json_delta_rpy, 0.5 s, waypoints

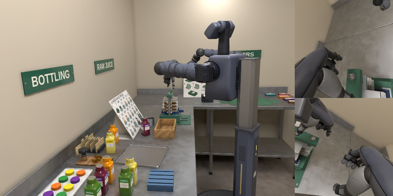R 500 -320 1167, 0 0 -100, 97 26 0, 52, tips 15 13 124, 21 80 125, 4 80 125, -13 81 122, -27 83 109. L 578 -168 1089, 0 0 -100, -87 50 0, 71, tips 15 12 123, 15 -103 124, 7 -44 74, -10 -40 66, -21 -39 59. Base. Camera -547 1422 1414, 64 -74 -21, -76 -65 -5

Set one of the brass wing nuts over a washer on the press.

{"right": {"position": {"x": 0.0, "y": 0.1, "z": 0.0}, "rotation": {"roll": 0.1, "pitch": -0.2, "yaw": 0.5}, "thumb": {"thumb_x": 0.0, "thumb_y": 0.1, "thumb_z": 0.0}, "ring": {"ring_x": 0.0, "ring_y": 0.2, "ring_z": 0.0}, "little": {"little_x": -0.4, "little_y": -0.1, "little_z": 0.0}}, "left": {"position": {"x": -11.5, "y": 53.2, "z": 14.2}, "grip": 0.51, "thumb": {"thumb_x": 0.1, "thumb_y": -17.7, "thumb_z": 1.3}, "index": {"index_x": 0.0, "index_y": 12.0, "index_z": 1.0}, "middle": {"middle_x": 0.0, "middle_y": -0.1, "middle_z": -1.1}, "ring": {"ring_x": -0.1, "ring_y": 0.1, "ring_z": 0.0}, "little": {"little_x": -0.5, "little_y": -0.2, "little_z": -0.4}}}
